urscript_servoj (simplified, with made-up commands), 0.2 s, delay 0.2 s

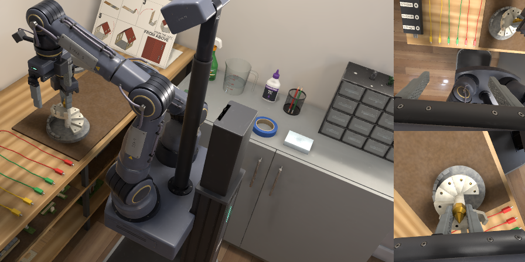R joints -75 65 -84 84 45 85 109, 452 -1 996, 0 0 -100, -91 42 0, 24. L joints -111 22 -114 75 0 113 -5, 303 220 1245, 0 0 -100, 0 -100 0, 110. Torso joints 464. Base. Camera -359 936 1983, 24 -71 -66, -89 -43 14
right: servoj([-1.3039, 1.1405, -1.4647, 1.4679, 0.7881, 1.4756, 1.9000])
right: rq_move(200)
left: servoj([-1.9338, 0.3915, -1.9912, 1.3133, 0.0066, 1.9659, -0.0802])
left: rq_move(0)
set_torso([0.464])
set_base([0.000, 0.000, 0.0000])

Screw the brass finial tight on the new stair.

right: servoj([-1.3026, 1.1407, -1.4641, 1.4695, 0.7871, 1.4746, 1.8982])
right: rq_move(165)
